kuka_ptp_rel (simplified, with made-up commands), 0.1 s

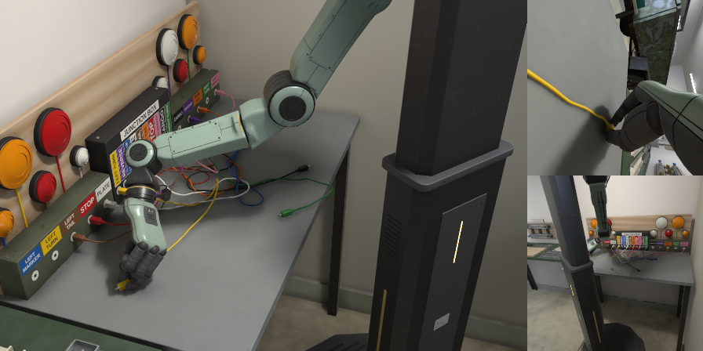R joints -64 25 51 54 -74 -151, 173 592 19, -7 64 -76, -99 -10 0, 0, tips 19 43 149, 22 70 150, 8 53 83, -13 48 74. Torso joints 827. Base. Camera -790 863 880, 71 -45 -54, -54 -84 -1

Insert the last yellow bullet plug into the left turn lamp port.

PTP_REL {A1 0.00, A2 -0.21, A3 0.73, A4 -0.11, A5 -0.30, A6 0.43}
SET_middle({middle_x 0.0, middle_y 0.1, middle_z -1.4})
SET_ring({ring_x 0.0, ring_y 0.5, ring_z -1.0})
